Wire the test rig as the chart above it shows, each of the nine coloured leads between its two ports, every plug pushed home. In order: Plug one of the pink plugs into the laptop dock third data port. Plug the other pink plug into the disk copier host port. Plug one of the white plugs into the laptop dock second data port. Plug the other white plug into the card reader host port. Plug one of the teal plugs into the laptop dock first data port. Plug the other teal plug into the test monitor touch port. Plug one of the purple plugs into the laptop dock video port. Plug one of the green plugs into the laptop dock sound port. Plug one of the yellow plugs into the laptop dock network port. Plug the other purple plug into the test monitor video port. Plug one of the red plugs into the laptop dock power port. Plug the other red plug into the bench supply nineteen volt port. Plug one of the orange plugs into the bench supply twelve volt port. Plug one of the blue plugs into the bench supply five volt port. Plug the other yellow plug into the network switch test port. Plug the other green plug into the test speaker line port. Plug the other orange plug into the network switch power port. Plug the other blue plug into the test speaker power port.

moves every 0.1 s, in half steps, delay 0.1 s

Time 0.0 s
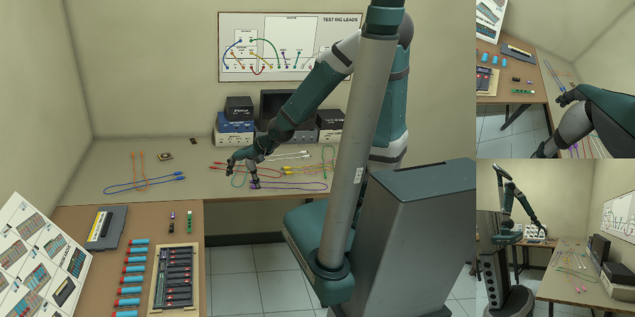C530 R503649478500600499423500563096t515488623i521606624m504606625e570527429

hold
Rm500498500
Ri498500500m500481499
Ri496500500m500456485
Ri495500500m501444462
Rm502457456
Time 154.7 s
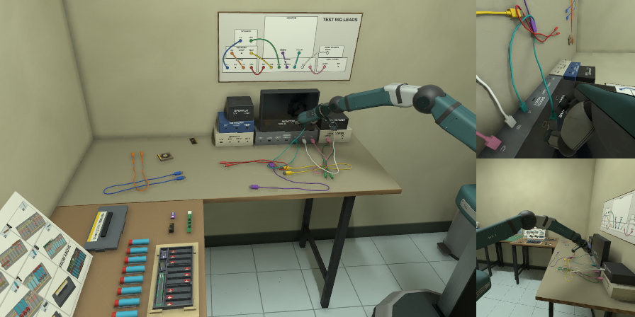C530 R580667623507568573400506504005t519533607i519559608m506546563e660596524

hold
R496510504
R491522510500502503500
R488530513499502504500
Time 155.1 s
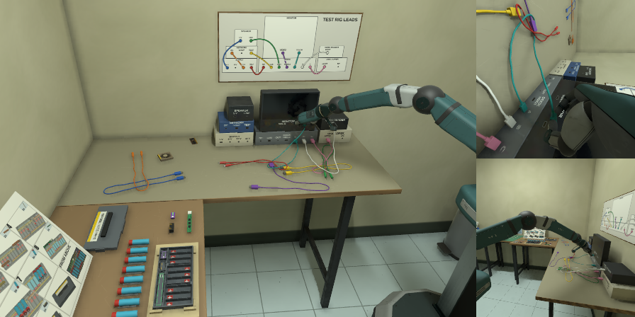C530 R579668623507568573400506504005t518533607i519559608m506546563e660597524

R488528513499502504500
R488526513
R489524512499502501500
R493516507
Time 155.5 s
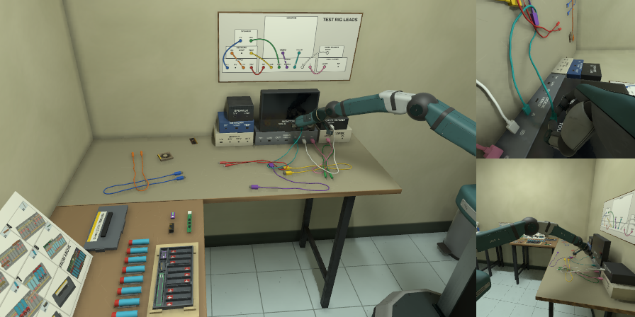C530 R577674626507569572400504506005t518533607i519559608m506546563e658604527

R497506503
hold
hold
R500498503
R499496507
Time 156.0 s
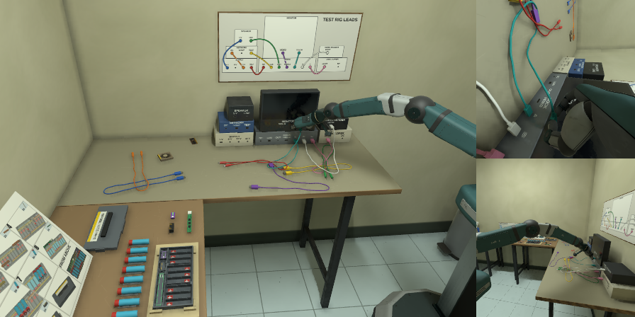C530 R576675627507569572400503507005t518533607i519559608m506546563e657607528

R499498507
R499500507
R499500507
R499500507
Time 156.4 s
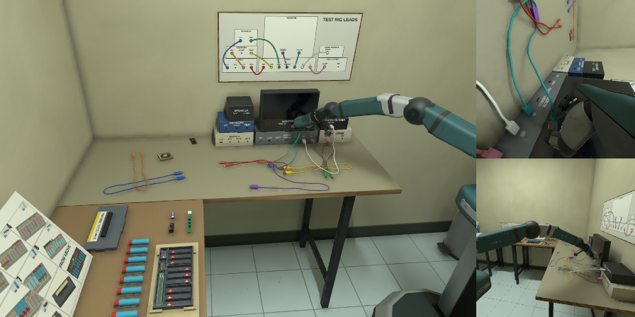C530 R576675628507569572400503507005t518533607i519559608m506546563e657609528

R499500507
R501500508
Rt501510495i502489493
Rt500512494i502488493
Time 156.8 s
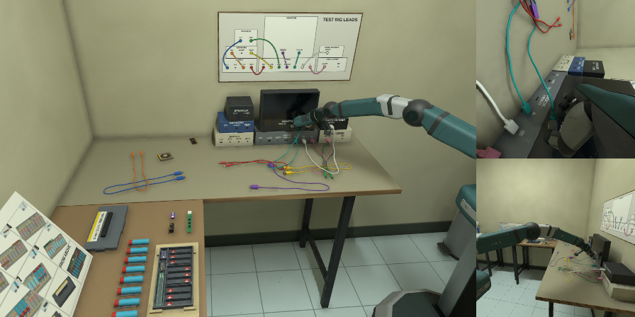C530 R576675629507569572400503507005t519533606i519559608m506546563e657611529

R500500503499500501500t500514493i502486492
Rt500515492i502485491
Rt500517491i502484489
R499502501500500500500
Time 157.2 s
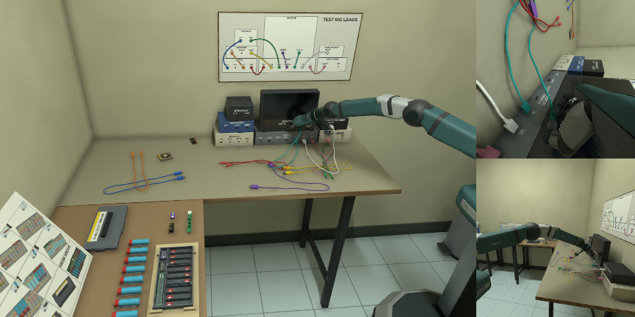C530 R576675630507569572400503508005t519533606i522559608m506546563e657611529

Rt501517491
R502500504t501514493i502487492
R504500504t500511495i502489494
R509500505t500509496i501490495
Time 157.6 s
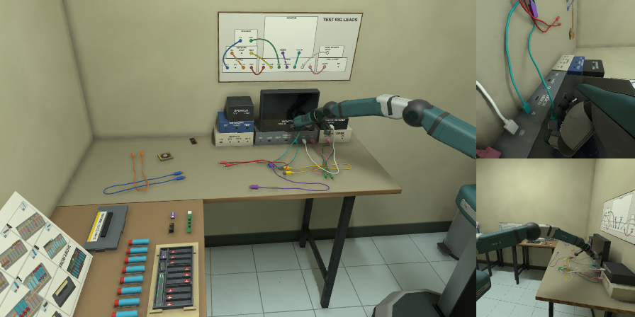C530 R576675629507569572400503507005t519533607i519559608m506546563e657611529

R510500504500502500500t500508496i500492495
R512500505t500507497i500492496
R513500506t500506497i501493496
R513500506t500505498i501493497
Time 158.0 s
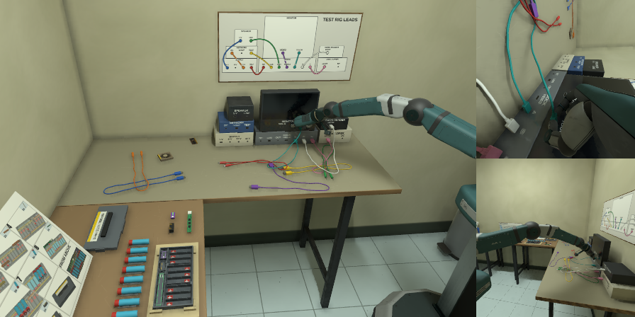C530 R577675629508569572400503508005t518533606i518560608m506546563e657610529

Rt500504498
hold
hold
hold
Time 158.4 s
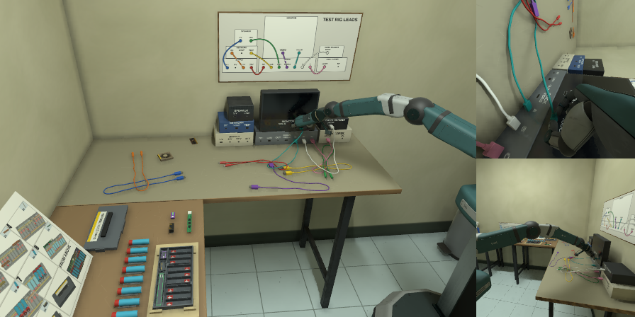C530 R578675630508569572400503508006t518533606i518561608m506546563e658609529

Ri501492497
Ri502491496
Rt501508496i502488494m500499501
Rt502511495i503486493
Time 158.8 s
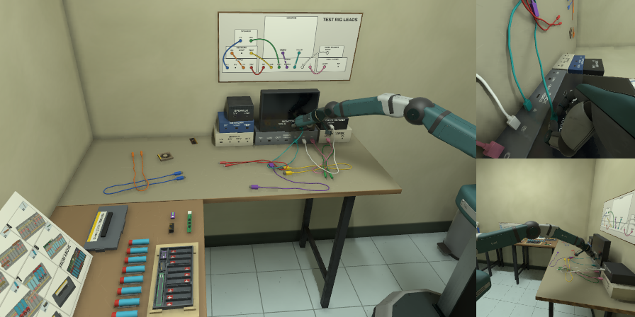C530 R578675630508569572400503508006t518533606i518561608m506546563e658609529

R507500507
R509502511500502500500m500500499
Rt500510496
R510504509
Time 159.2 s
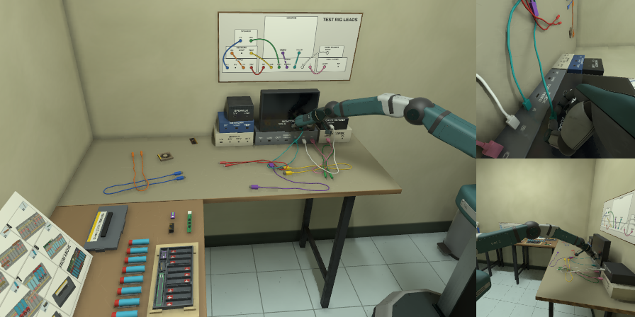C530 R578675630508569572400503508004t519534606i520561608m506545564e658609529

hold
hold
hold
hold
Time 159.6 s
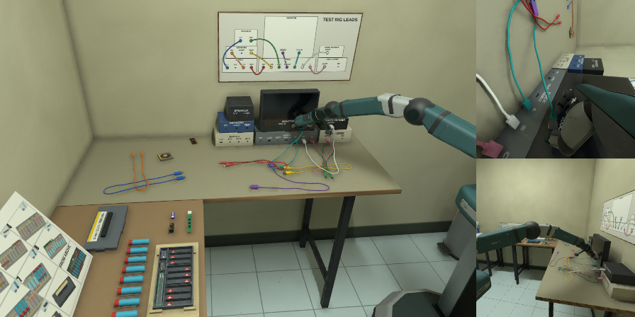C530 R578675630508569572400503508004t519534606i520561608m506545563e658609529

R504502504
R501502501t500507496i500489494
Rt500503499i500496498
R503502503500500500500t500499500i500501500
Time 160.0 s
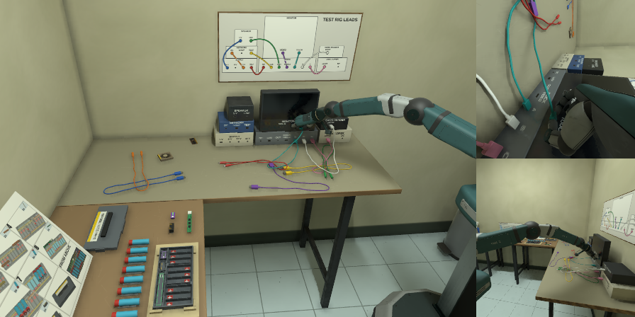C530 R578675630508569572400503508004t519534606i520561608m506545563e658609529

R504500504t500497501i501503500
R503500503t500496501i501503500
R500500500t500497500
Ri500501500
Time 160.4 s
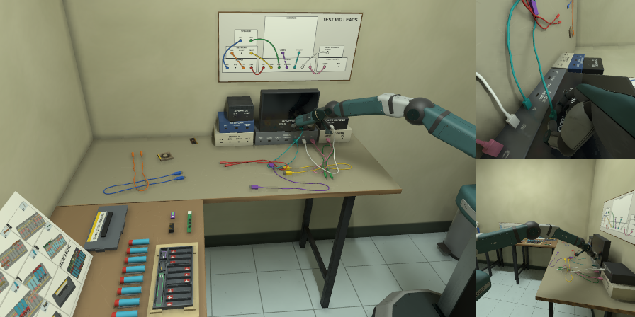C530 R578675631508569572400503508008t519531607i520564608m506545563e658609529

hold
hold
hold
R499504489
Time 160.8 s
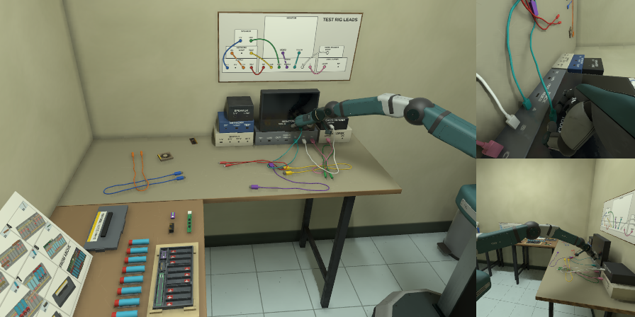C530 R578675630508569572400503508010t519530606i521565608m506545563e658609529

R499506480500498500500
R500506476
R499506477500498500500i499500500m500499504
R499506483t499499500i498500500m500498507
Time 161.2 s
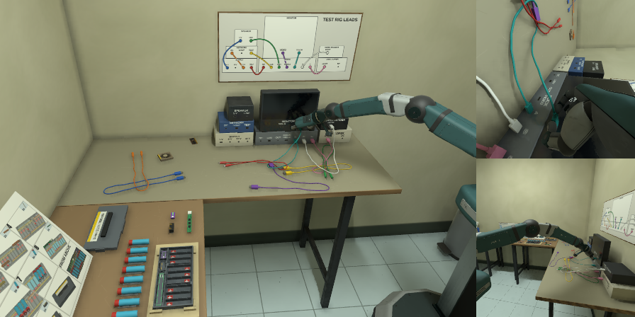C530 R578676627507569572400503507010t519530606i521565608m506545563e658606528

Rm500499509
Ri498500499
Rt499505500i499494500m500501505
hold
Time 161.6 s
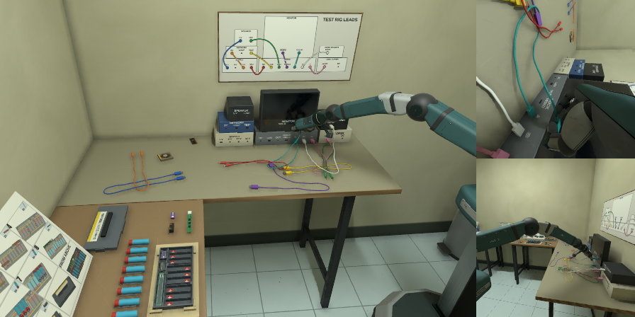C530 R577676625507569572400502507010t518529606i518565608m506543571e658605527

Rm500500502
Rt500502500i500496500
hold
Rt500501500i500498499
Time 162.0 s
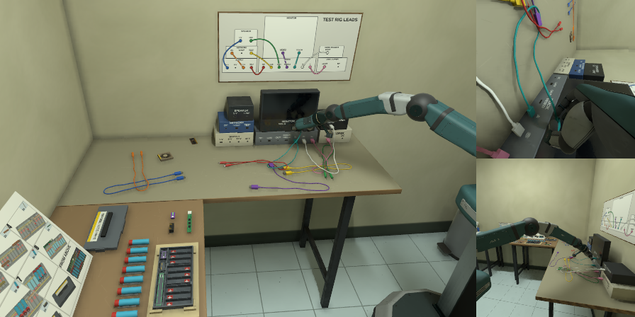C530 R577676625507569572400503507003t517534607i518559609m506543574e658605527

Rt501500500
Rt501501499i501497498m500500499
R501500501t500502500i500499500m500500501
R503500505t500501499i500498499m500500499
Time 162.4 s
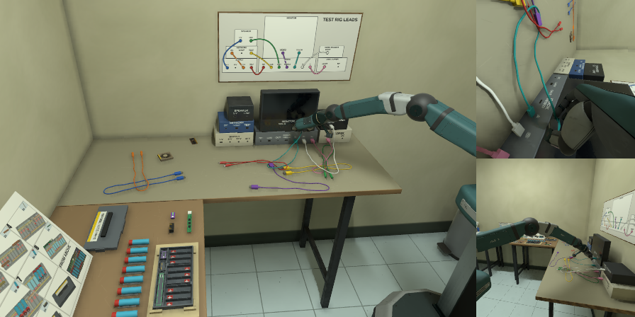C530 R577676625507569572400503507001t518535606i518557608m506543574e658605527

R505500510t500504498i500496498m500500497
R505500512500502500500t500501500i500501500m500501500
R504498514m500500501
R504498517i500502502
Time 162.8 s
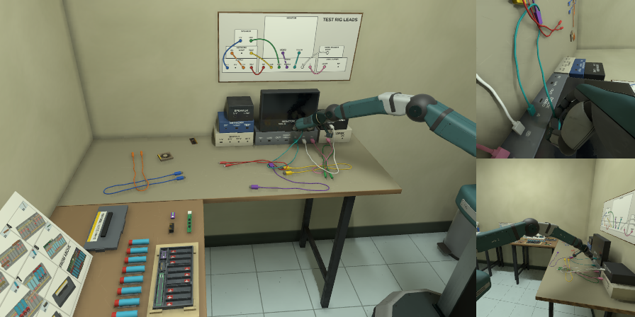C530 R578677626507569572400503507000t518536606i519556606m506543572e658606527

R504500517t500499500
Rt500502499i500500501m500500499
Rt500504498i500498500m500500497
hold
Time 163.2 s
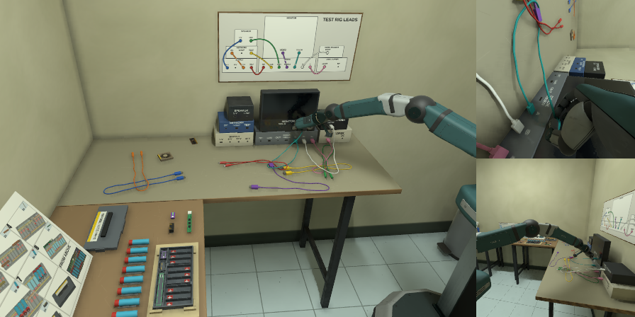C530 R578677627507569572400503507000t518536606i519556606m506543574e658607528

Rm500500497
Rm500500497
Rm500500497
R501498501m500500497
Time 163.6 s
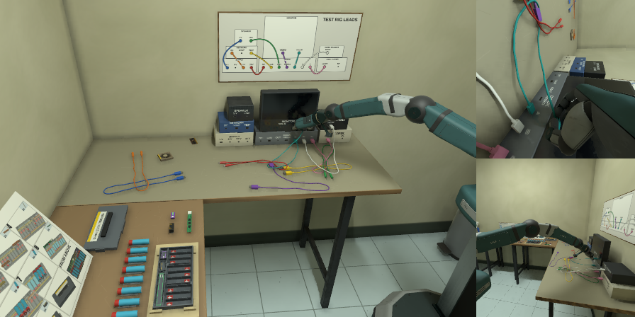C530 R578677627507569572400503507000t518537606i519556606m506543570e658607528

R501498499t500502499
Rt500499500i499502501m500500501
Rt500494501i498507501m500500505
R500500500t500492502i498509501m500500506
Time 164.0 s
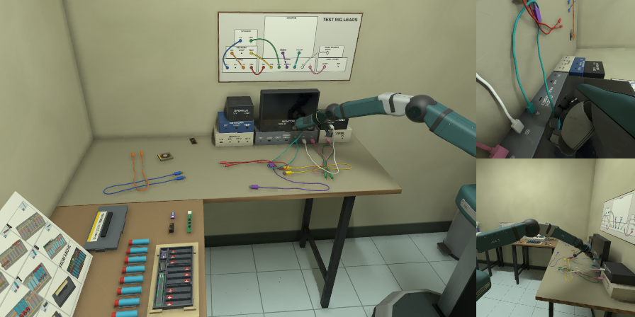C530 R578676627507569572400503507000t517537606i519556607m507543567e658606528

R500500500500500500500t500493500i499509501m500500502
Rt500496500i499507501m500500502
Rm500500502
Ri500500501
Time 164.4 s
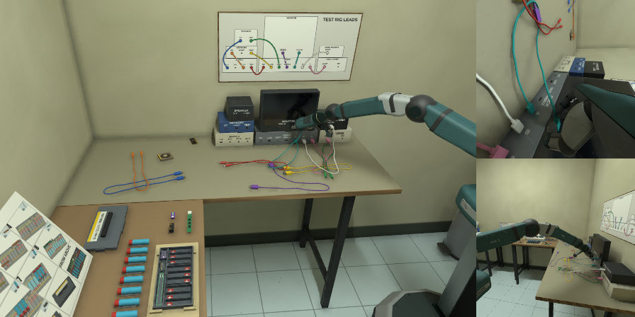C530 R578676627507569572400503507011t517529606i517566607m507543572e658606528

R498492496i500498500
R496474489i500498500
R501458469493502502500t500495500i500504499
R516458437481510507500
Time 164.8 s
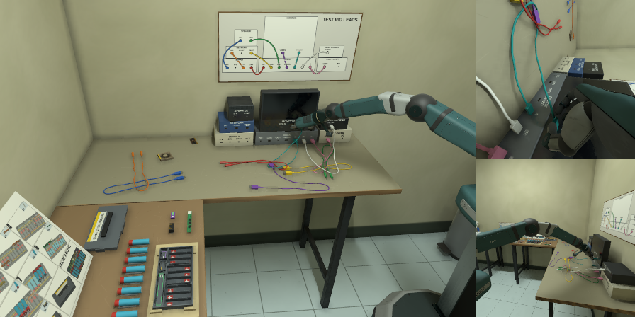C530 R577675626507569572400503507011t517528607i517566608m507543574e658605527

R530468406468518512500
R537476391462522512500
R537480394461524511500
R531486410466522508500
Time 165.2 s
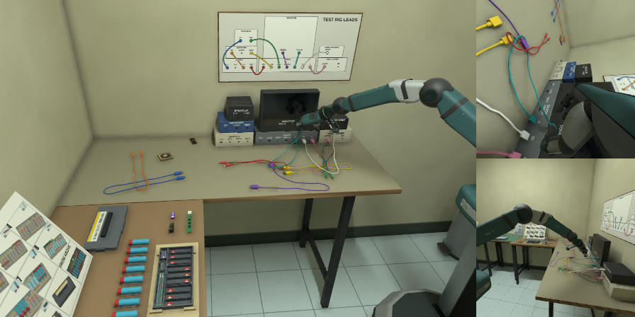C530 R582668609508581557401498517018t517524607i517570607m507543574e662586519

R523490435475516504500
R511496467
hold
hold
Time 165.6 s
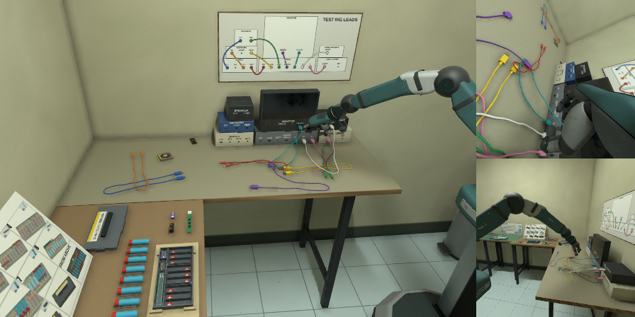C530 R587666595510590542404497528018t517524607i517570607m507543574e666577512

hold
B503500500
B513500499
B526500499
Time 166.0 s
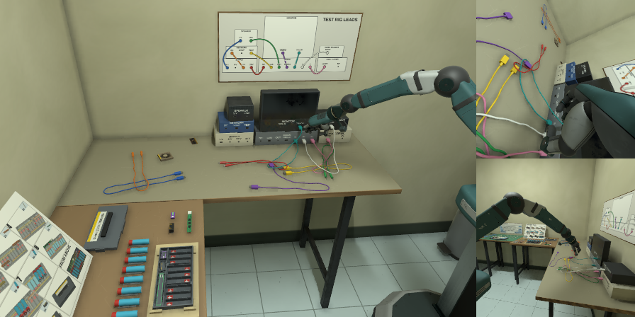C530 R587666594510591541404497528018t517524607i517570607m507543574e666577512

B532500498
B525500498
hold
hold
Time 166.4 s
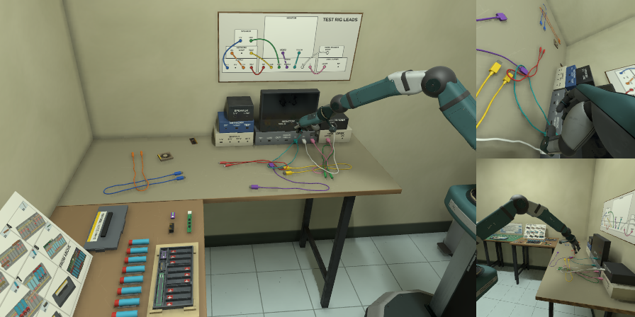C530 R576667594510591541404498529018t517524607i517570607m507543574e655577512

hold
hold
hold
hold
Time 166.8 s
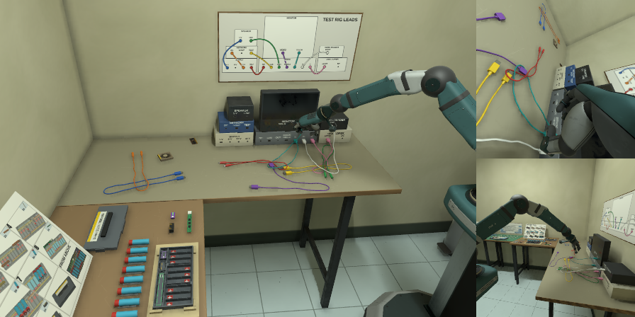C530 R576666594510591541404498529018t517524607i517570607m507543574e655577512

R489506477490504502500t499496500i499503501
R476512452480510501500t498488506i498514510
R463518427470514500500t498485513i498517514
R455522415465518501500t498487512i499513511
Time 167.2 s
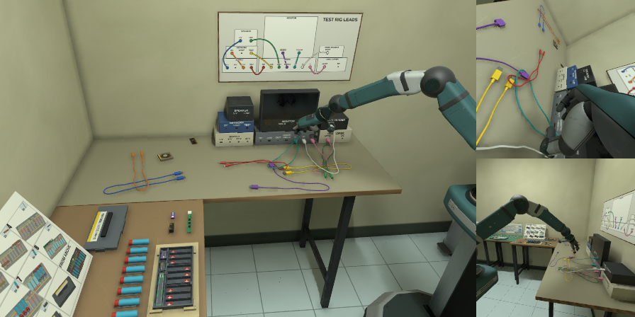C530 R574667589511593535405499532024t517520608i516575610m507543574e654577511

R449524407462520498500t498493508
R449524404463522497500t498498502
R450528405466522494500
R452534412470520492500t501499500
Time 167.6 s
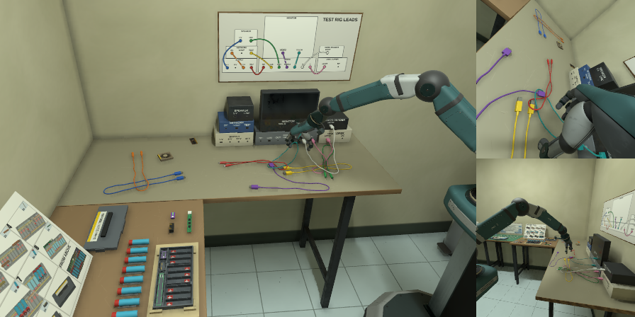C530 R565672570515599508411509544044t514507620i515588621m507543574e648580507

R463552433478514494500
R476566455489508498500
R486572474496502499500
R490568484
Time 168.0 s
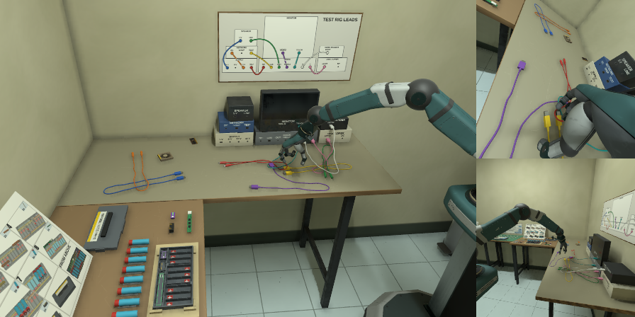C530 R558682556518598491416520551044t515506620i515588621m507543574e641586505

R494556492500498500500
R497540495
R490522491501498501500
R479512484501496501500
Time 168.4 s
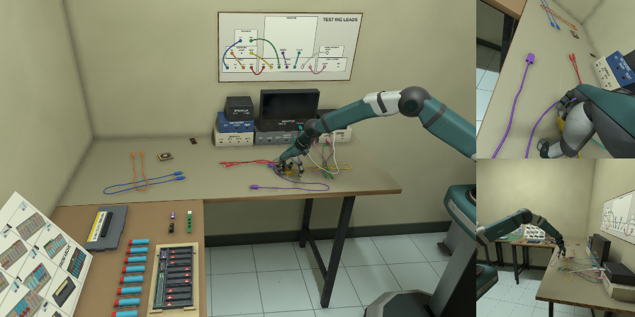C530 R556694554519598491416521550044t515506620i515588621m507543574e637592506

R469502478500494500500
R464502474500494500500
R464502474500494500500
R464502474500494500500
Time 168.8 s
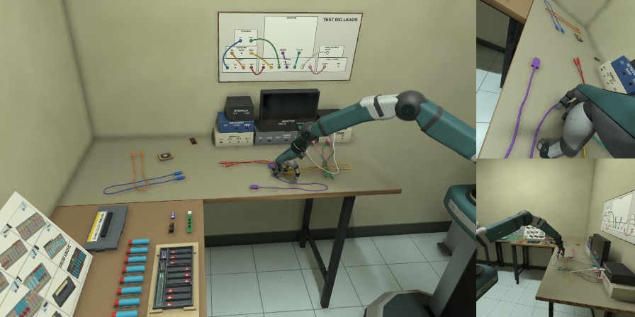C530 R551695550519598491414521547044t515506620i515586621m507543574e634595505

R462502474500492500500i501502500
R462502477500494500500
R459502480500494500500i501503501
R458502481500494500500i501503501
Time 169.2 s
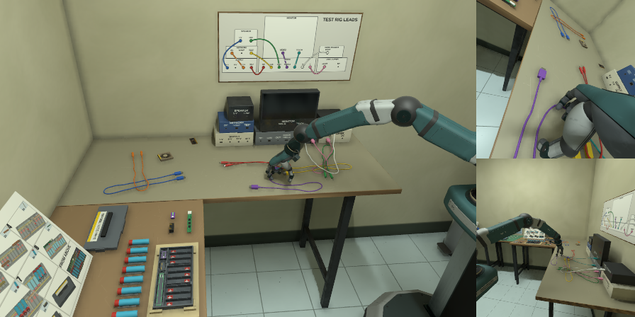C530 R544695546519598492412521543044t515506620i515586621m507543574e631600503

R458502484500494500500
R458502484500496500500i501504500
R457502486500496500500
R458500487500496500500i500504500
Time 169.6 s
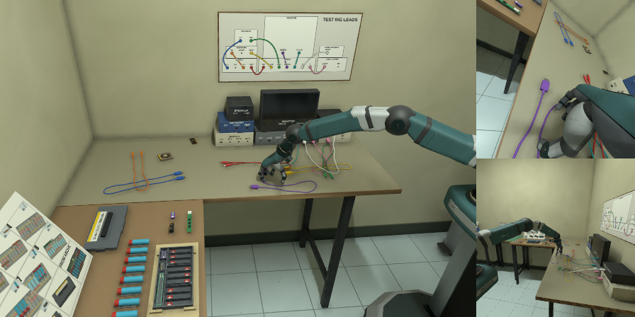C530 R535695543519598493411520540044t515506620i515586622m507543574e627607501

R465494491500496500500i500504500
R475480492
R486450495500498500500i500501500
R494424498i500498500
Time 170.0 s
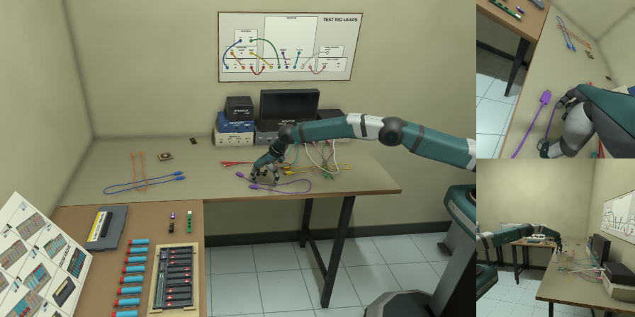C530 R528694541520598493410521538046t515506620i515590622m507543574e624616500

R499418499
R499430499i500498500
R497458500
hold
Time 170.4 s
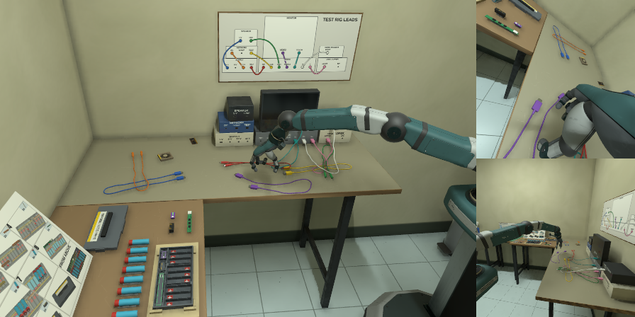C530 R527679540519598494410520538045t515506620i515588622m507543574e625611500

hold
hold
hold
B504500500
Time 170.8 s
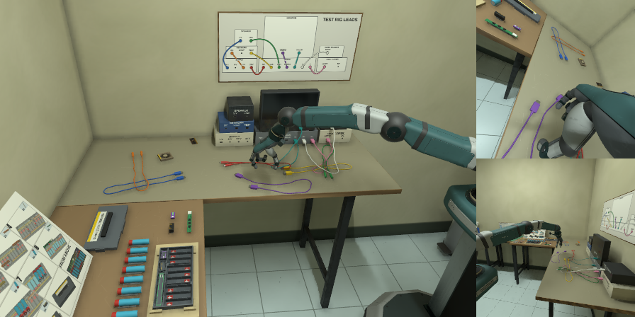C530 R527677540520598494410521538045t515506620i515588622m507543574e625611500

R500500500 B510500500
B518500500
B525500500
B532500499
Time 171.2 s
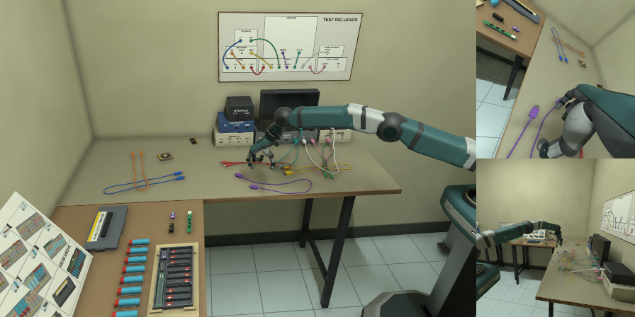C530 R522677540520598494410521538045t515506620i515588622m507543574e621611499

B539500499
B545500499
B552500500
B557500500
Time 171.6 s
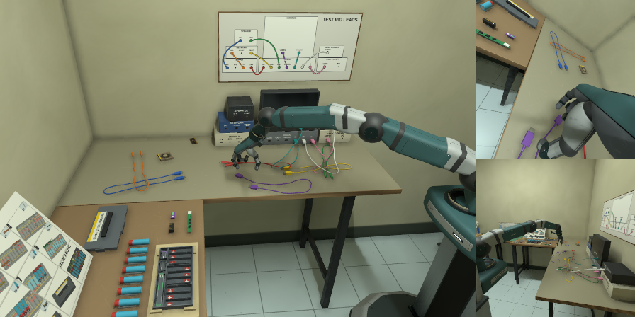C530 R506677538520598494410521538045t515506620i515588622m507543574e606611498

B562500500
B566500500
B569500500
B572500499
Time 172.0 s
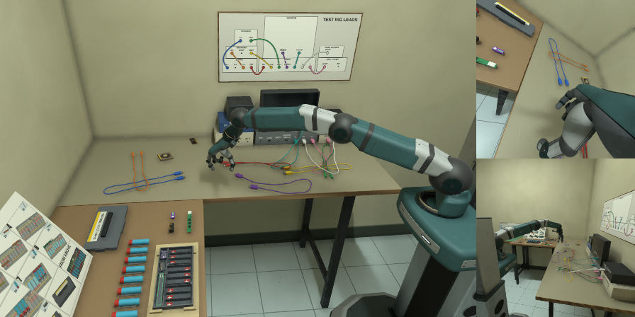C530 R480677536520598494410521538045t515506620i515588622m507543574e581611495

R500500500 B574500499
B576500499
B577500500
B577500500
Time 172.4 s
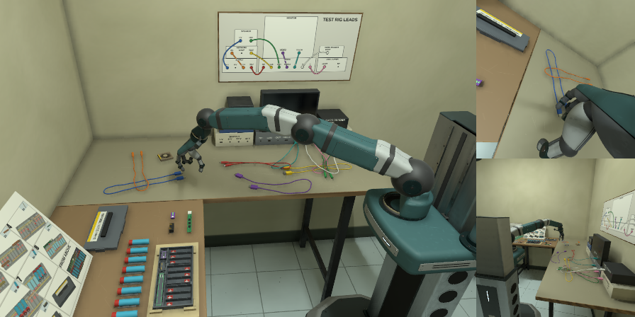C530 R450677533520598493410521538045t515506620i515588622m507543574e551611492

B576500500
B574500499
B571500499
B568500499
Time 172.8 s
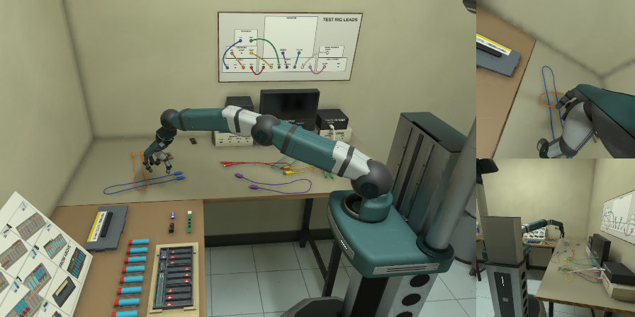C530 R419677530520598493410521538045t515506620i515588622m507543574e520611489

B565500500
B561500500
B555500500
B549500500
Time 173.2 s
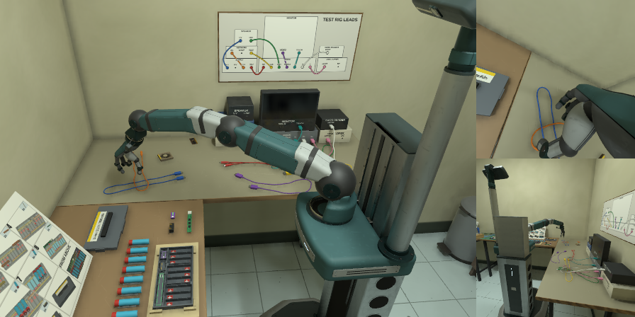C530 R393677528520598493410521538045t515506620i515588622m507543574e493611487

B544500500
B537500500
B531500499
B523500499
